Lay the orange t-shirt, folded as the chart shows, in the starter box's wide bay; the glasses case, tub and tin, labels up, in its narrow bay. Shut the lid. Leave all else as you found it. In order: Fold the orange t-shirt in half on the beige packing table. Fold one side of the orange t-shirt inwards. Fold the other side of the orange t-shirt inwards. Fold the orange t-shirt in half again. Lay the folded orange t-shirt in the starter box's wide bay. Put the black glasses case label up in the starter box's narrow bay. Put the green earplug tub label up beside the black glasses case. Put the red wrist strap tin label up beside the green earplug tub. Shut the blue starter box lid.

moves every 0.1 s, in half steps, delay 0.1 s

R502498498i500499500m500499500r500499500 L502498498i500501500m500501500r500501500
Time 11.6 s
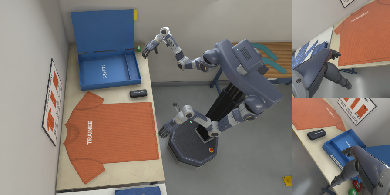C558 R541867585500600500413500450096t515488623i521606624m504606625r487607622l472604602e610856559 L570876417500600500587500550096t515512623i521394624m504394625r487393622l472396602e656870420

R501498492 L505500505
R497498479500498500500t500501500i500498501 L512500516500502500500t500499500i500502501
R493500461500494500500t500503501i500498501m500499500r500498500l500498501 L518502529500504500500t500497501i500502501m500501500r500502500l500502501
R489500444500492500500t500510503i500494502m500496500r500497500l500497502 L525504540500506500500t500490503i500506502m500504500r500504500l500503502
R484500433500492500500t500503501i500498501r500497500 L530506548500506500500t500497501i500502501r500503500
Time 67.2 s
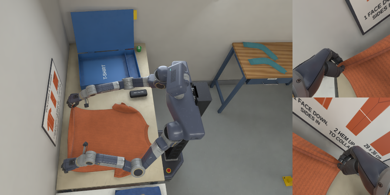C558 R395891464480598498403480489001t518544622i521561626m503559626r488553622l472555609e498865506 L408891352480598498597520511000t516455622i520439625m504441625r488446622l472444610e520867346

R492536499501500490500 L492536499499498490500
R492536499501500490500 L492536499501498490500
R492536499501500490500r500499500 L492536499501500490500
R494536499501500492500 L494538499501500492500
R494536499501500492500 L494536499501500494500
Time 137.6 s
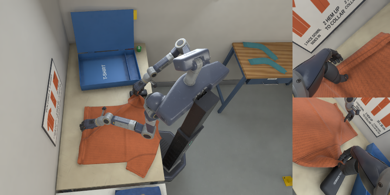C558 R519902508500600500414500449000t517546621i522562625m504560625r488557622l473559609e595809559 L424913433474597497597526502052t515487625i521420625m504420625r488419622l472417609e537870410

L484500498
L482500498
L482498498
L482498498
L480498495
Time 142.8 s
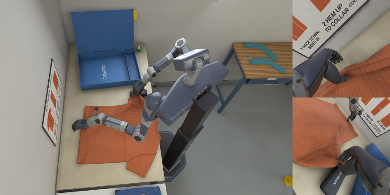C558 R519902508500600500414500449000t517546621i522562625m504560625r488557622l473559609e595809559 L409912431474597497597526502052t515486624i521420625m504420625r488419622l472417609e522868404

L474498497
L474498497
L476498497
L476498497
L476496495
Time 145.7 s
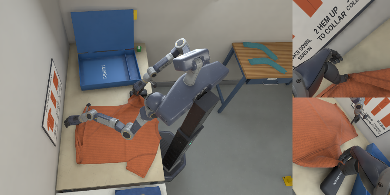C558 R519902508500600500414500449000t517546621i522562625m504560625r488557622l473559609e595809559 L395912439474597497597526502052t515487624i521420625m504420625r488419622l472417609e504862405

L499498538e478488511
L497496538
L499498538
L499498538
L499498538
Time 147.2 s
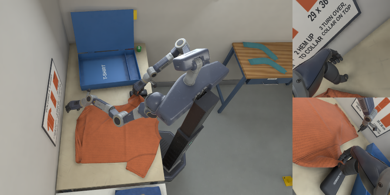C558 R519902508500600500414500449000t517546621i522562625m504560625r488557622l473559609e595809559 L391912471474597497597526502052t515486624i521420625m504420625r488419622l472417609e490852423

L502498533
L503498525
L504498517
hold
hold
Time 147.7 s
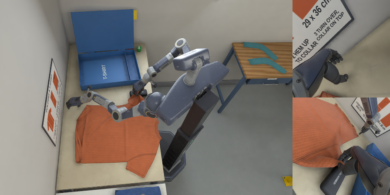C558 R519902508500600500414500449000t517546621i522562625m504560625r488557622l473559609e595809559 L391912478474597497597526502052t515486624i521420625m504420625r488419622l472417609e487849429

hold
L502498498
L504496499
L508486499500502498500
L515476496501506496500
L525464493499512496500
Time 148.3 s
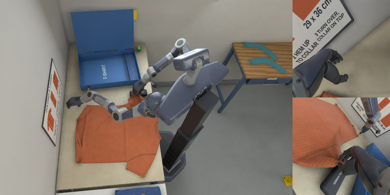C558 R519902508500600500414500449000t517546621i522562625m504560625r488557622l473559609e595809559 L392911478475597497597525501052t515486624i521420625m504420625r488419622l472417609e488850428

L534458490497514494500
L542464489497516492500
L548474488497520492500t500499500r500501500l500501500e521520460
L552484487497522492500t500495500i500503500m500501500
L556488485497522492500t500500501i500501500m500501500r500502500l500501500
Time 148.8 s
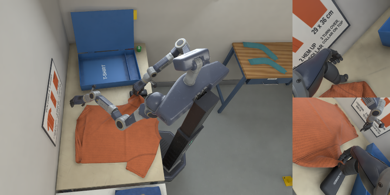C558 R519902508500600500414500449000t517546621i522562625m504560625r488557622l473559609e595809559 L402902476481598498597519485052t515486624i521420625m504420625r488419622l472418609e494856418

L559492483497522490500t500496500i500503500m500502500
L561494482497520490500t500499500i500501500m500501500l500501500
L563494482499520492500t500500499m500501500
L559496481499518492500t500501500m500501500r500501500l500501500
L548498484499514494500
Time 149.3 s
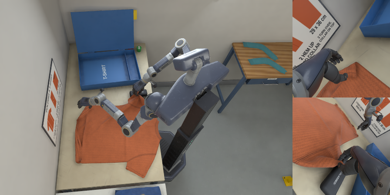C558 R519902508500600500414500449000t517546621i522562625m504560625r488557622l473559609e595809559 L419901472488599500594511466047t515484624i521422625m504421625r488421622l472419609e505863410

L534498490499510496500
L519498494
hold
L502500500
hold
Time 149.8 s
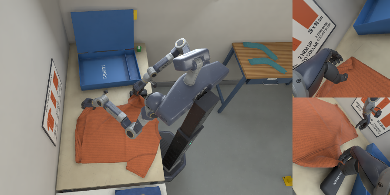C558 R519902508500600500414500449000t517546621i522562625m504560625r488557622l473559609e595809559 L425901470491600499592508461047t515484624i521422625m504422625r488422622l472419609e511865408

hold
hold
L500500498502500502500t500501500
L498504498505500507500i500499500m500499500r500499500l500499500
L499512496507500511500
L497518496510500513500t500502500i500498500m500498500r500498500l500498500
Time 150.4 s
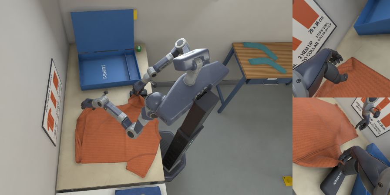C558 R519902508500600500414500449000t517546621i522562625m504560625r488557622l473559609e595809559 L424902470488599501591512461048t515485624i521422625m504422625r488421622l472419609e513866408

L497522496512498516500i500498500m500498500
L494524497512498516500
L492528499509500511500
L492528501
L494524503
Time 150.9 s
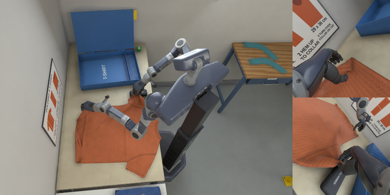C558 R519902508500600500414500449000t517546621i522562625m504560625r488557622l473559609e595809559 L422909470477597510589525463051t515486624i521420625m504420625r488420622l472417609e520868408

L496518503
L496510501
L498504502
hold
hold
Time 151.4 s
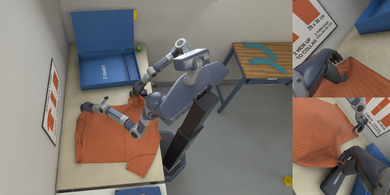C558 R519902508500600500414500449000t517546621i522562625m504560625r488557622l473559609e595809559 L420912471476597510589526463051t515486624i521420625m504420625r488420622l472417609e519867408

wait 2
L498500502
L492500503
L487498504
L487496504e476494497
L487498506e476492497
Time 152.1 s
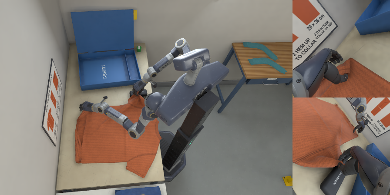C558 R519902508500600500414500449000t517546621i522562625m504560625r488557622l473559609e595809559 L418913472476597510589526463051t515486624i521420625m504420625r488420622l472417609e516867409

L483498506e475492503
L481498508e473490505
L481498510e471490506
L479498509e471488506
L477498509e469486508
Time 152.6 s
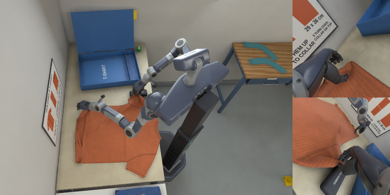C558 R519902508500600500414500449000t517546621i522562625m504560625r488557622l473559609e595809559 L412913474477597510589525463052t515486624i521420625m504420625r488420622l472417609e509865409

L477498509e468486510
L476498511e470486512
L474496511e468484512
L474496511e468482514
L474498511e470482514
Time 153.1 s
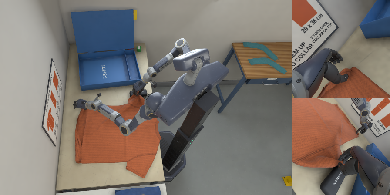C558 R519902508500600500414500449000t517546621i522562625m504560625r488557622l473559609e595809559 L405913477477597510589525463052t515486624i521420625m504420625r488420622l472417609e501861411

L476498511e472482516
L474498511e471482518
L474496511e471480518
L477498509e473478519
L477498509e473478521
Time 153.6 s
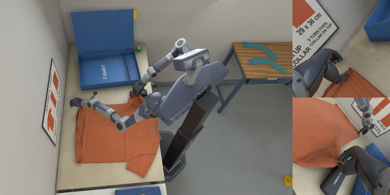C558 R519902508500600500414500449000t517546621i522562625m504560625r488557622l473559609e595809559 L398913480477597510589525463052t515486624i521420625m504420625r488420622l472417609e494856415

L479498509e475478521
L479498509e477478521
L483498510e479478521
L483496506
L487496504
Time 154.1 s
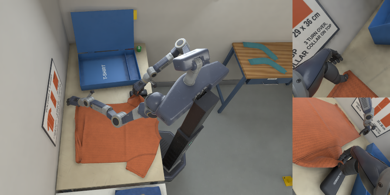C558 R519902508500600500414500449000t517546621i522562625m504560625r488557622l473559609e595809559 L391913483477597510589525463052t515487624i521420625m504420625r488420622l472417609e487851420

L492496503
L498498502
hold
hold
hold
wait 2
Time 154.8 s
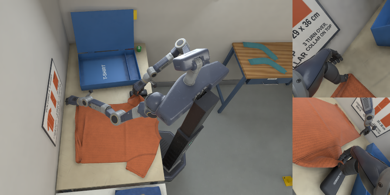C558 R519902508500600500414500449000t517546621i522562625m504560625r488557622l473559609e595809559 L389913483476597510589526463052t515487624i521420625m504420625r488420622l472417609e485848423

hold
L504496499
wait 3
L500486500500498500500
L500472502498496498500
L500464502499494496500
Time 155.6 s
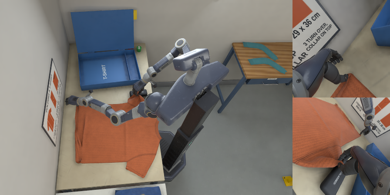C558 R519902508500600500414500449000t517546621i522562625m504560625r488557622l473559609e595809559 L389912483477597510590525464052t515487624i521420625m504420625r488420622l472417609e485848422

L504464503497490494500
L514472502497484490500
L526480501498478488500i500501500m500501500
L541488497496474487500
L549490496496474487500t500499500r500501500l500501500
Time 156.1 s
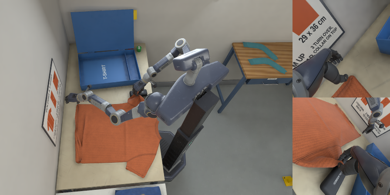C558 R519902508500600500414500449000t517546621i522562625m504560625r488557622l473559609e595809559 L392904484483598505595518475052t515486624i521420625m504420625r488420622l472417609e485848423

L549494496498474486500
L547502496498474486500l500501500
L543512496498476488500t500495500i500503500m500502500
L539520495500478488500t500499500i500501500m500501500r500501500l500501500
L531518496499482490500t500495500i500502500m500502500
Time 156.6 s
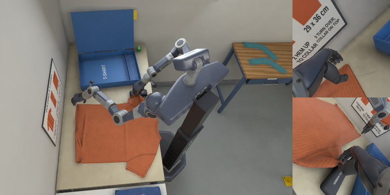C558 R519902508500600500414500449000t517546621i522562625m504560625r488557622l473559609e595809559 L404905483495600501600505499049t515485624i521421625m504421625r488420622l472419609e489852425

L523514497499488494500t500501500i500499500m500499500
L514508498m500499500
Lm500499500
L502498498500500500500
hold
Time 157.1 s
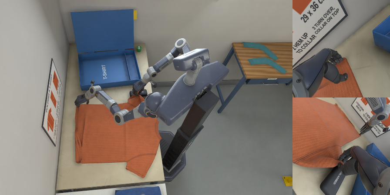C558 R519902508500600500414500449000t517546621i522562625m504560625r488557622l473559609e595809559 L409908482500600500600500508048t515484624i521422625m504421625r488421622l472419609e491853426

L502500500
L504510499
L508520497
L510524497
L508522499
L504518499
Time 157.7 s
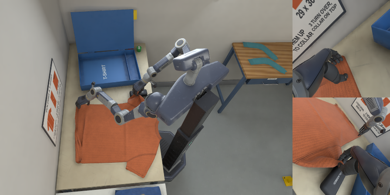C558 R519902508500600500414500449000t517546621i522562625m504560625r488557622l473559609e595809559 L410913482500600500600500508048t515484624i521422625m504421625r488421622l472419609e492853426

L504514499
L504508499
L502504498
L502502498m500501500
hold
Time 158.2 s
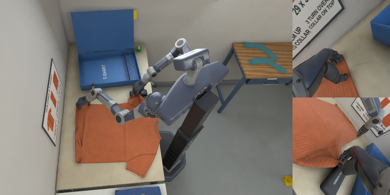C558 R519902508500600500414500449000t517546621i522562625m504560625r488557622l473559609e595809559 L411915482500600500600500508048t515484624i521422625m504421625r488421622l472419609e492854427

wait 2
L504502499t500498500i500501500r500506500l500506500
L506502499t501490499i500505500m500502500
L508502499t502479496i500511498m500505499
L508502499t503470492i499516497m500509498r500502500l500502500
L508500499t502475492i499515497m500510498r500504500l500503500
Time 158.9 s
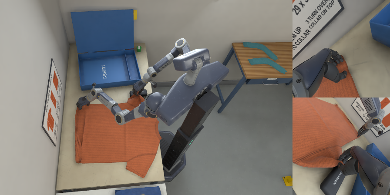C558 R519902508500600500414500449000t517546621i522562625m504560625r488557622l473559609e595809559 L411916482499600500600501508028t516470622i521429624m504425624r488427622l472425609e492854427

L508500499t501486495i500510498m500509499r500506500l500506500
L508498499t500498501i500505500r500507500l500507500
Lt499503503i500503501m500503501r500506500l500507500
L506498499t499505503i500501500r500505500l500505500
L506498499t499505503i500501500m500502501r500505500l501505500
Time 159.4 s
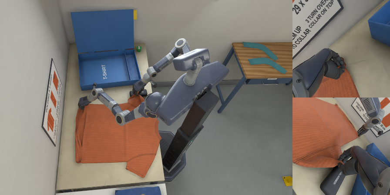C558 R519902508500600500414500449000t517546621i522562625m504560625r488557622l473559609e595809559 L413916482500600500600500508003t517456619i520440624m504436624r488435622l472434609e493855426

L506500499t499506503i500499501
L508500499t500503502
Lt500498500i500502500m500502500r500502500l500502500
L508500499t500495498i500504499m500503500r500502500l500502500
Lt501492497i500505498m500504499r500503500l500502500
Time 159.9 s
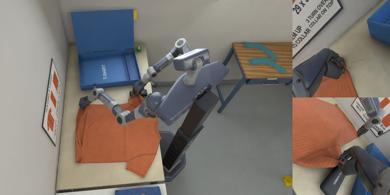C558 R519902508500600500414500449000t517546621i522562625m504560625r488557622l473559609e595809559 L414916482500600500600500508005t516460622i520441624m504438624r488440622l473438609e494855426

L506500499t501491496i500506498m500504499l500502500
L506498499t501487495i500508498m500504499e494496497
L508498501t502484493i500510497m500504499
L506498501t502482492i499512496m500505499r500501500l500501500
L506500501i499513495m500506498r500502500l500502500
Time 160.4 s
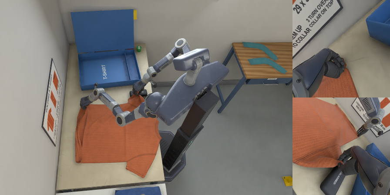C558 R519902508500600500414500449000t517546621i522562625m504560625r488557622l473559609e595809559 L415916482500600500600500508000t516455620i521442624m504442624r488443622l473441609e494856425

Lr500503500l500503500
Lt502490496i500511496m500503500
Lt503489495i500512496l500502500
L502498498t503487494i499514495m501504499r500502500
Lt503485492i499515494m501505498l500502500
Lr500502500
hold
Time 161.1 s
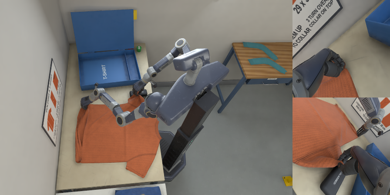C558 R519902508500600500414500449000t517546621i522562625m504560625r488557622l473559609e595809559 L416916482500600500600500508000t515450619i522444625m504446624r488447622l472445609e495856425

hold
Lt503484492
hold
L500500500
L494500499i497514494r500501500l500501500
L484498498m500506498
L476500495i498515494
L472500494
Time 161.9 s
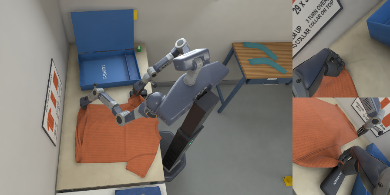C558 R519902508500600500414500449000t517546621i522562625m504560625r488557622l473559609e595809559 L413916482500600500600500508000t515450620i520444625m504446624r488449622l472447609e493855425

L472500494t504483491
L474500495r500501500l500501500
L478498495i498515494
L484494496t503485492i498514494
L494488499t502495498i498508497m500502499r499497500l500497500
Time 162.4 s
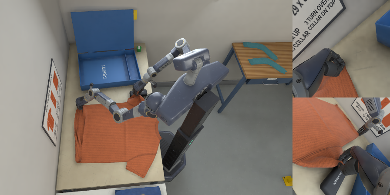C558 R519902508500600500414500449000t517546621i522562625m504560625r488557622l473559609e595809559 L406916481500600500600500508000t515450620i522446625m504447624r488449622l472448609e489851428

L502482500t501511503i499498500m500495501r500493500l500492500
L506480499t500517504i500494500m500493501
L510484499t500519504i500493500m500491501r500493499l500493500
L514490500t500513502i500493500m500493500r500492500l500493500
L514494500500500502500t500508500i500494500m500494500r500491500l500492500
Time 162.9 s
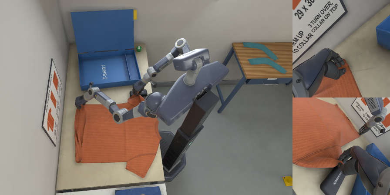C558 R519902508500600500414500449000t517546621i522562625m504560625r488557622l473559609e595809559 L407912481500600500600500508013t515467624i521439625m504439625r488441621l472439609e489851427

L512496500499500506500t500505500i500494500m500494500r500492500l500492500
L512496502499500506500t500506500i500494500m500494500r500493500l500493500
L512500500t500506500i500494500m500494500r500494500l500494500
L512498500t500506500i500494500m500494500r500494500l500494500
L512498500t500506500i500494500m500494500r500494500l500494500
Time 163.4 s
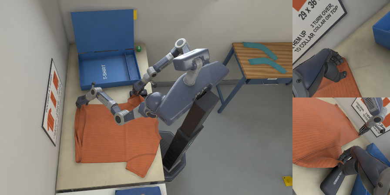C558 R519902508500600500414500449000t517546621i522562625m504560625r488557622l473559609e595809559 L409912481497600500600503508032t515477624i521430625m504430625r488429622l472427609e492853426

L510498501t500506500i500494500m500494500r500494500l500494500
L510500499t500505500i500495500m500495500r500495500l500495500
L510502501t500506500i500495500m500495500r500495500l500495500
L506504499
L504506501
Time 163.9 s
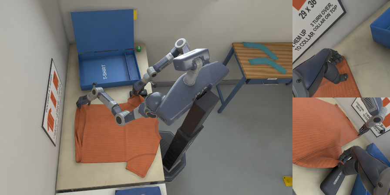C558 R519902508500600500414500449000t517546621i522562625m504560625r488557622l473559609e595809559 L412912482497600500600503508049t515485624i521421625m504421625r488420622l472418609e493855425

L502508498
L502510498
L502510498
L502508500
L502504500
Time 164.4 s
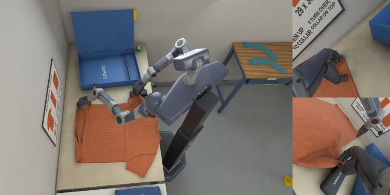C558 R519902508500600500414500449000t517546621i522562625m504560625r488557622l473559609e595809559 L412915482497600500600503508052t515487624i521420625m504420625r488419622l472417609e493855426

L502502498
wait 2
L502504498t501500500
L502504498500500498500t501499500r500503500l500503500
Lt501493500i499503500m500501500r500506500l500506500
Lt501488499i499505500m500502500
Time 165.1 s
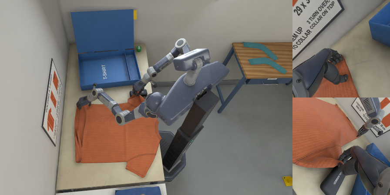C558 R519902508500600500414500449000t517546621i522562625m504560625r488557622l473559609e595809559 L412915482498600500600502508052t514487624i521420625m504420625r488421622l472419609e493854426

Lt502483498i500508499m500504499
Lt502484497i500508499m500505499r500502500l501502500
L504502499t501489498i500507499m500505500r500504500l501503500
Lt500497500i500503500r500505500l500505500
Lt499502502m500502501r500505500l500505500
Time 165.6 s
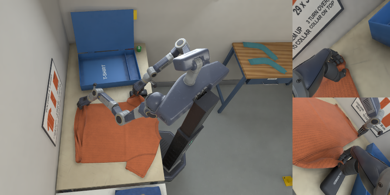C558 R519902508500600500414500449000t517546621i522562625m504560625r488557622l473559609e595809559 L412916482498600500600502508025t516468621i521430624m504426624r488428622l473425609e493854426

Lt499504502i500500501m500502501r500504500l500504500
L504502499t500504501r500502500
Lt500506501i500498501m500501500r500498500l500498500
L504502499t500509501i500496500m500499500r500495500l500495500
Lt500509501i500496500m500498500r500494500l500494500
